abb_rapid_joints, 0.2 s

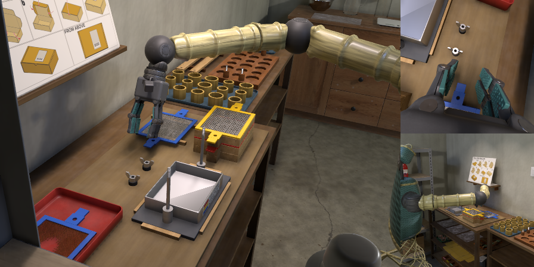R joints 92 30 87 81 -71 -69 -43, 870 1 94, 0 43 -90, 100 1 0, 50. Torso joints 553. Base. Camera 357 951 675, 30 -83 -48, -93 -37 6
MoveAbsJ [92.1,29.8,86.9,80.8,-70.7,-68.8,-42.9], vmax, fine, tool0;
g_MoveTo 50.1;
Set_torso [553.4];
Set_base [0.0,0.0,0.0];

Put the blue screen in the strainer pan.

MoveAbsJ [90.4,35.2,88.1,81.9,-70.8,-70.3,-47.1], vmax, fine, tool0;
Set_torso [563.4];
